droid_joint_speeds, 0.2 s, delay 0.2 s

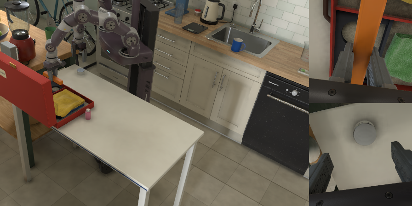R joints -17 18 33 127 3 2 -11, 289 -119 927, -1 0 -100, -43 90 0, 94. L joints -16 54 10 81 0 35 -48, 514 57 906, 0 0 -100, 90 43 0, 25. Torso joints 774. Base. Camera 905 1857 2048, -45 -68 -58, -87 47 12

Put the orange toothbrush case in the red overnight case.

[0.00, 0.01, 0.00, 0.00, -0.01, 0.00, 0.01, 0.00, -0.03, 0.40, -0.18, -0.53, 0.00, 0.31, 0.03, 1.00, 0.000, 0.000, 0.000, 0.00]
